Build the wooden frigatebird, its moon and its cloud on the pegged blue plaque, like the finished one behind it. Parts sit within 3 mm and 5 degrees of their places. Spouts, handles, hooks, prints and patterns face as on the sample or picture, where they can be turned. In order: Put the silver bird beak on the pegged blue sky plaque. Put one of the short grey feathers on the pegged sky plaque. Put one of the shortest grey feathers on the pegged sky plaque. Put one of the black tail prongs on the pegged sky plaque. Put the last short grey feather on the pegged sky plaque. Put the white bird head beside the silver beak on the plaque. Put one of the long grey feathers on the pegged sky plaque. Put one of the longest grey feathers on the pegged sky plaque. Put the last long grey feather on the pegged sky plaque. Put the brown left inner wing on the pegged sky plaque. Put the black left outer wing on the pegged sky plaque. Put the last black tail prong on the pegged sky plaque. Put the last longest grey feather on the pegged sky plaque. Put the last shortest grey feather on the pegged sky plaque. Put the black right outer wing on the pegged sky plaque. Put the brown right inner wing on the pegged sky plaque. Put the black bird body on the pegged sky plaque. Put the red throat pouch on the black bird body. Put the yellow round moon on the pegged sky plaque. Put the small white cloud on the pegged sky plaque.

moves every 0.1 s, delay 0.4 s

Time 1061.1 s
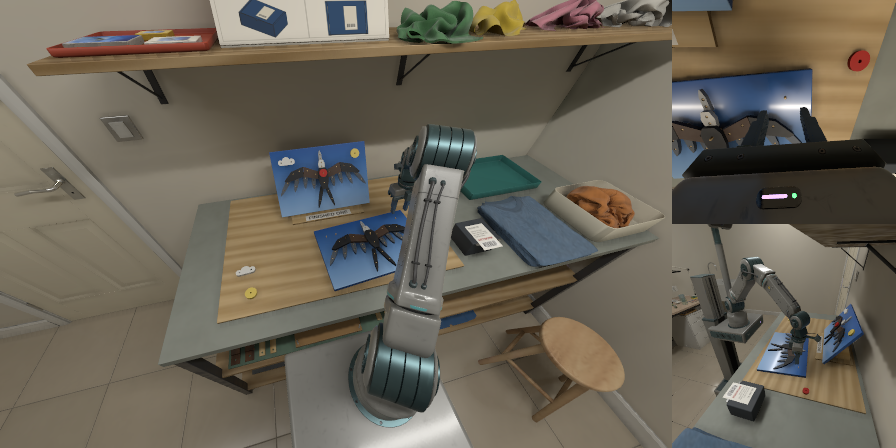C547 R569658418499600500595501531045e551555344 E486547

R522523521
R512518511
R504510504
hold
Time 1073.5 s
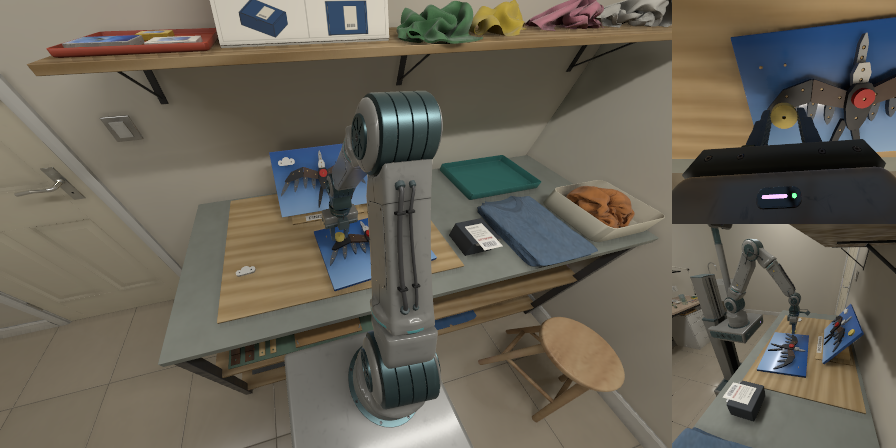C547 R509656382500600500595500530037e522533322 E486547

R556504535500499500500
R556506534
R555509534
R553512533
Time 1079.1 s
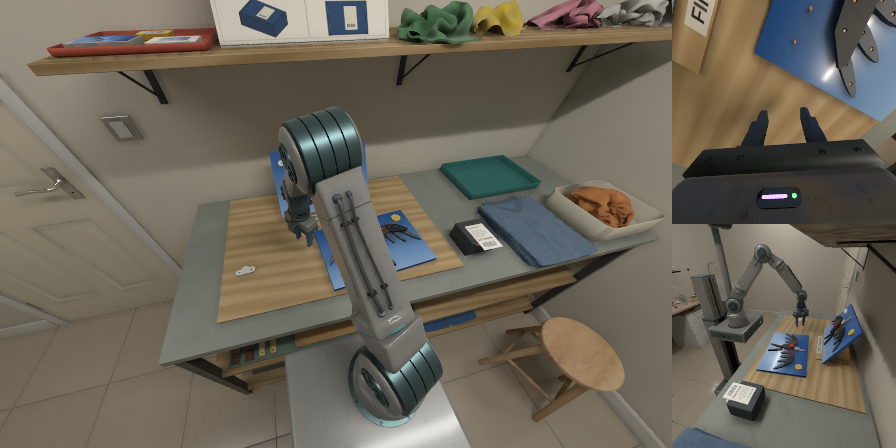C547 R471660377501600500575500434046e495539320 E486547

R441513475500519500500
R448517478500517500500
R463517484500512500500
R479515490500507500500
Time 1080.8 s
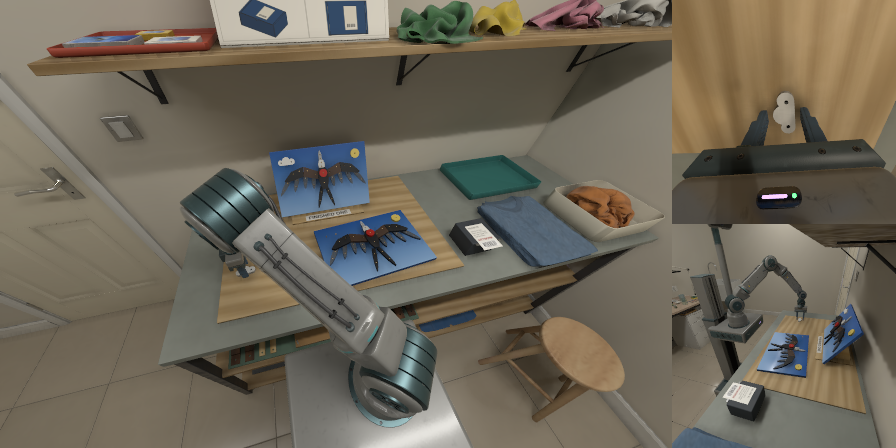C547 R422674357500600500531500405046e465555308 E486547

hold
hold
hold
hold
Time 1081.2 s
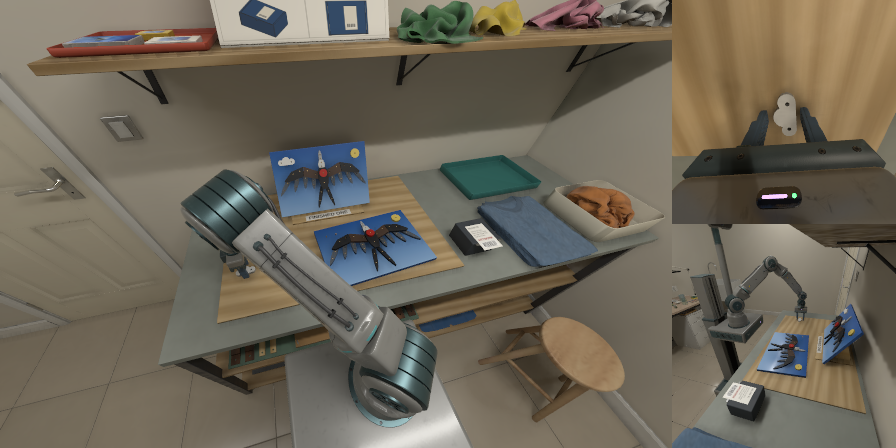C547 R422675357500600500531500405046e464556309 E486547

hold
R500495500
R502489501
R511480505
R523476512
R540476521
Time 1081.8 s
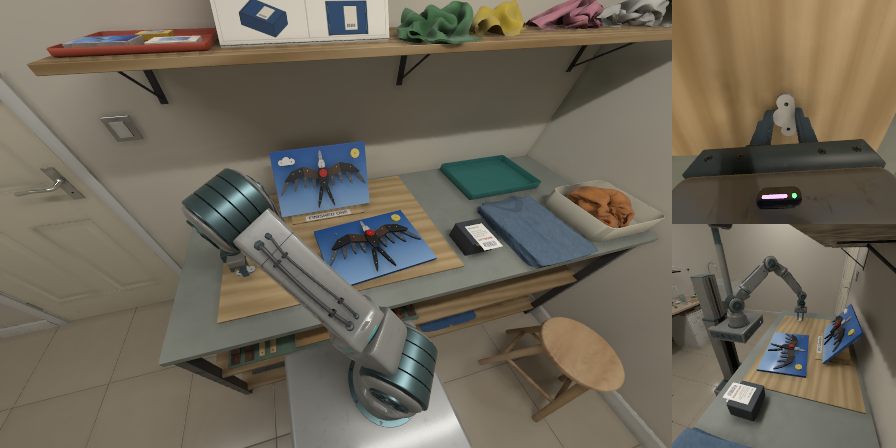C547 R422675357500600500531500405030e464555309 E486547

R552481527
R560487530
R561491531
R561494531
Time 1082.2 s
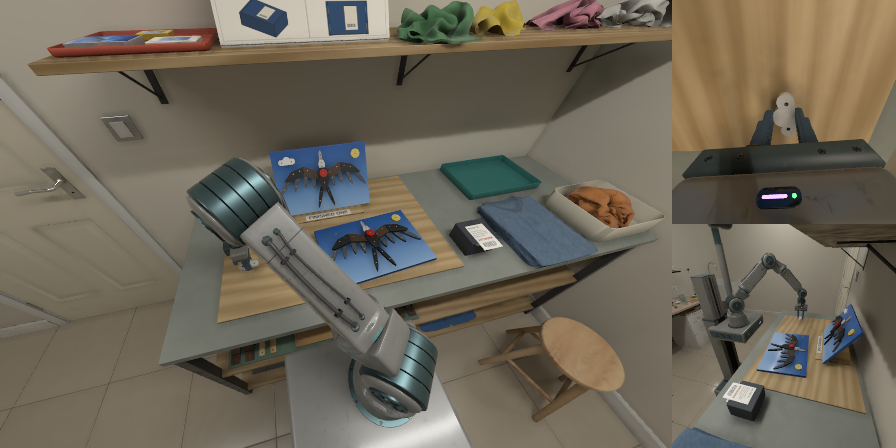C547 R428667360499600500531500405030e469551308 E486547

R560496531
R560499531
R560500531500499500500
R561503531
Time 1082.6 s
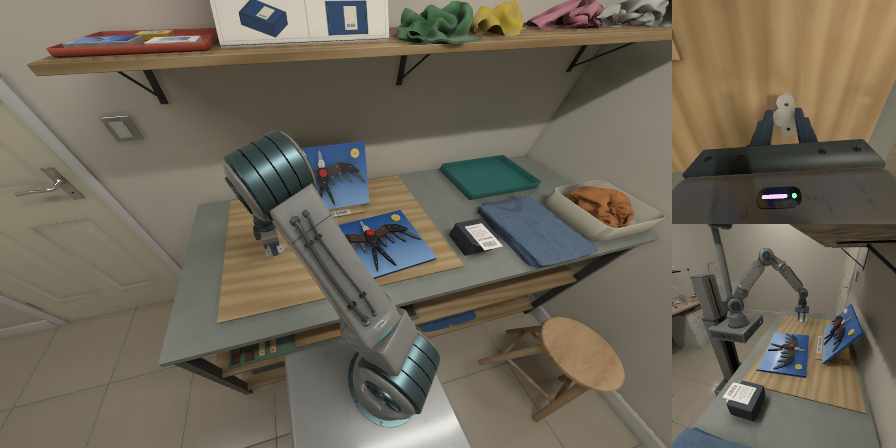C547 R451662372499600500531500405030e480544313 E486547

R560505531
R553509528
R544511523
R529512514
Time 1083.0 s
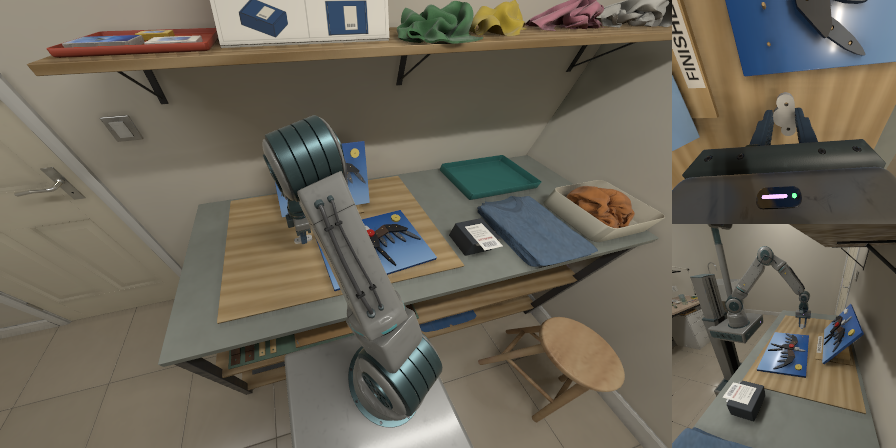C547 R475661384499600500531500405030e491542321 E486547

R516510508
R505506503e504503505
Re503501502
hold
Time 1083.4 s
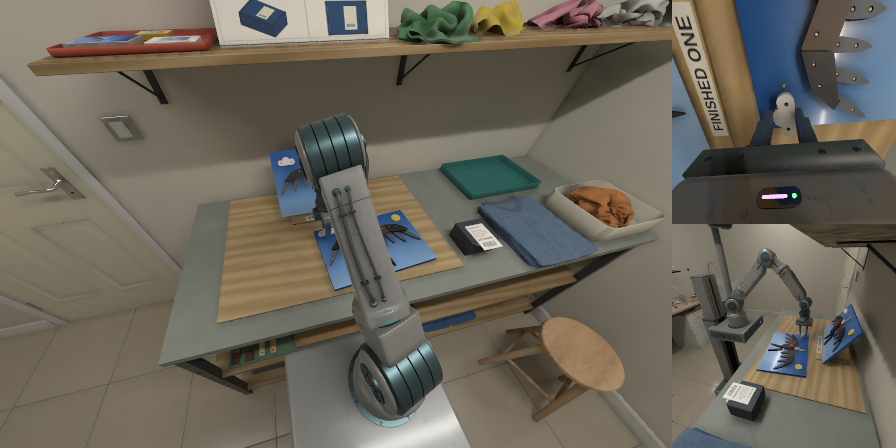C547 R495665394500600499531500405030e500545330 E486547

hold
hold
hold
hold
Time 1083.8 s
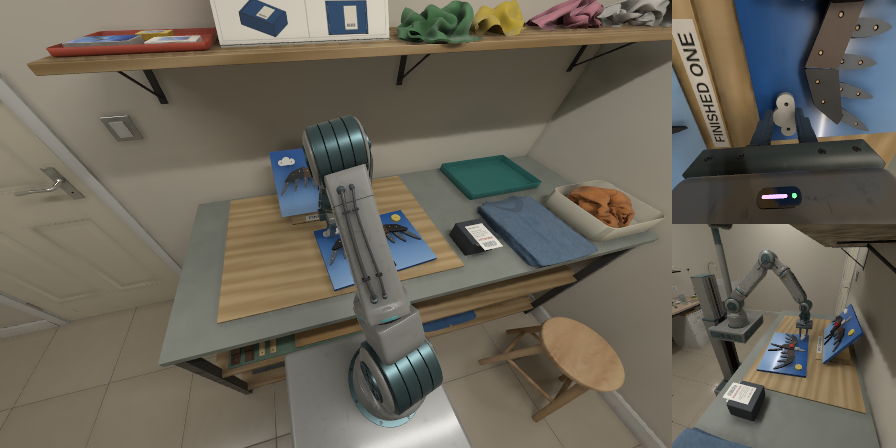C547 R498667396500600500532500405030e502546333 E486547

R500502500
R499504500
R499506499
R500506499
R500508500
R500510500
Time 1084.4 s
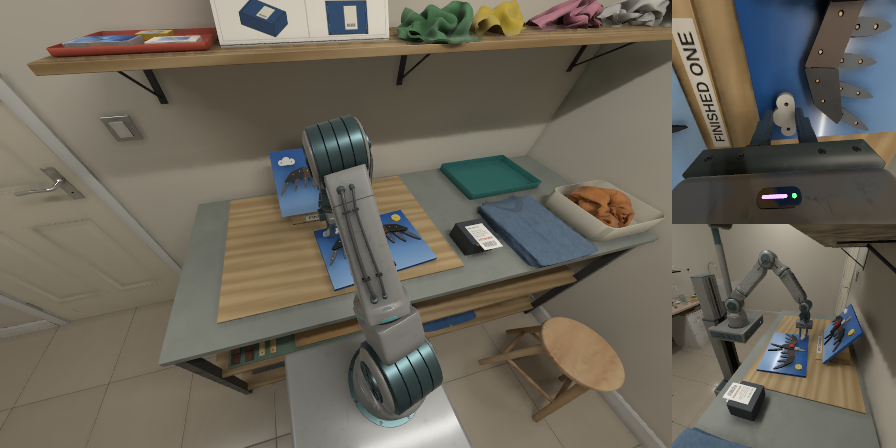C547 R498667396500600500531500405030e502546333 E486547

R500509500
hold
R500503500
R500502500
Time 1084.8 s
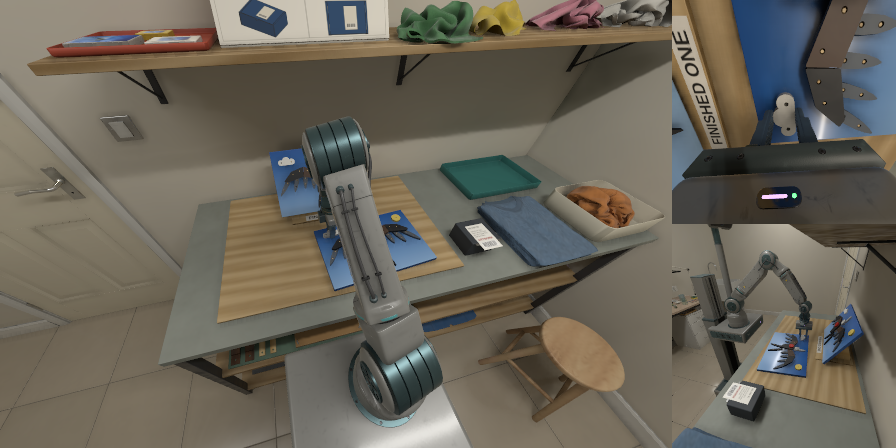C547 R498669396500600500531500405030e502547335 E486547

R500501500
hold
hold
R500501500500500500510
R500501500500500500506
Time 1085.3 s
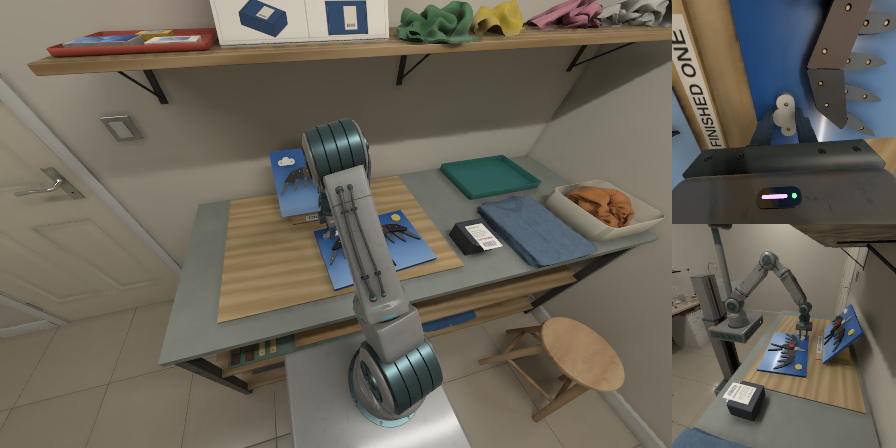C547 R498671395500600500531500405030e502548335 E486547

hold
hold
R500497500
R500492500
R501481498
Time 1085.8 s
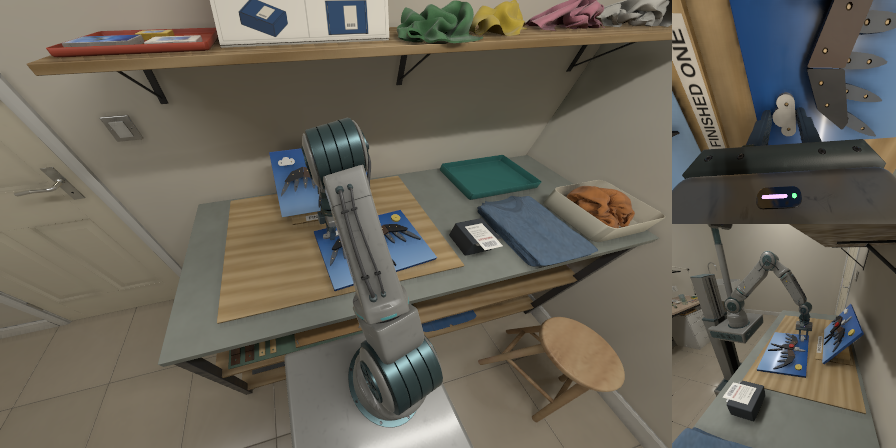C547 R498671395500600500531500405036e502548335 E486547

R502468494
R504455485500500500539
R507448474
R509449467
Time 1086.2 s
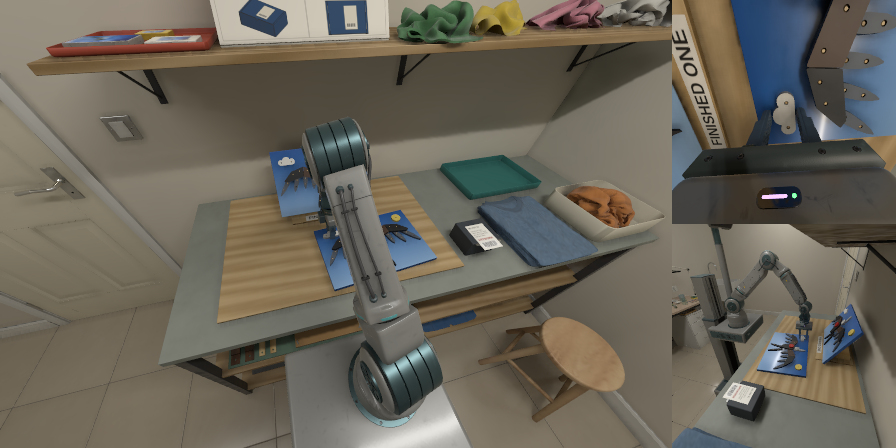C547 R498669395500600500531500405036e502547334 E486547

R509455465
R508466472
R505477483
R502488493
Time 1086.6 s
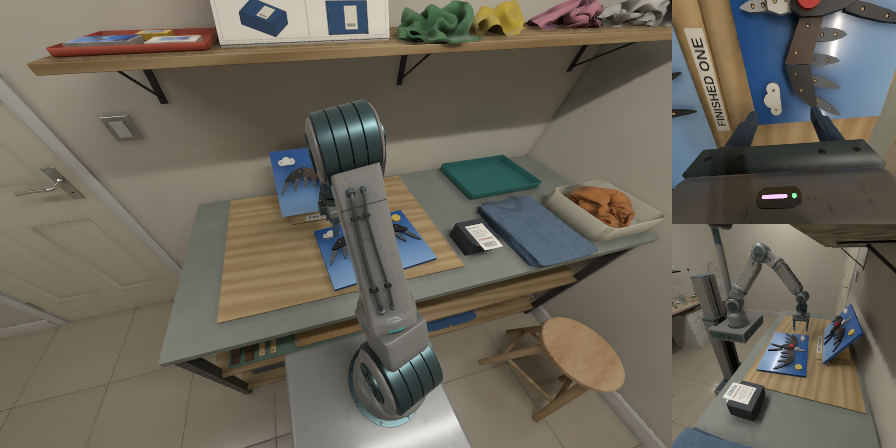C547 R500651388500600500531500405075e505537323 E486547

hold
R500499500
hold
hold
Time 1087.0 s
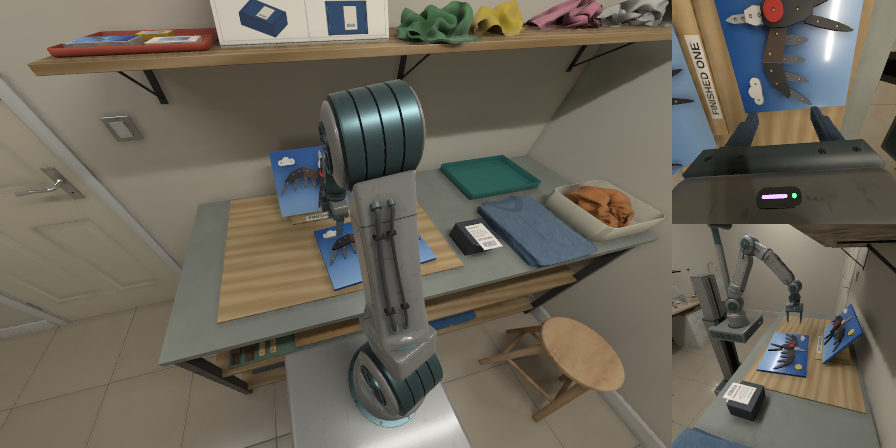C547 R502638379500600500531500405075e511528309 E486547

hold
hold
hold
hold
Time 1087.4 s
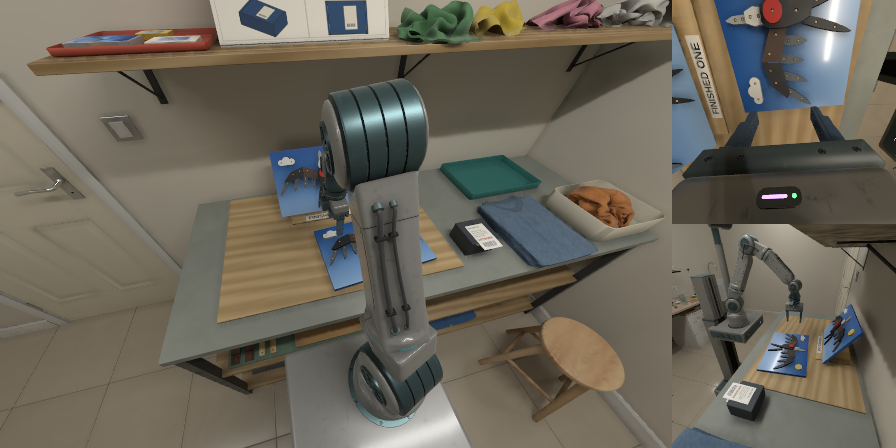C547 R502638378500600500531500405075e512528308 E486547

hold
hold
hold
hold
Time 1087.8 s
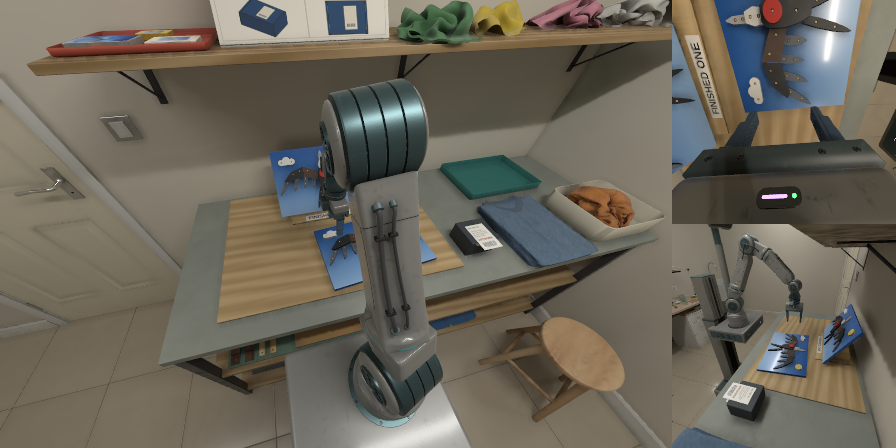C547 R502638378500600500531500405075e512528308 E486547

done
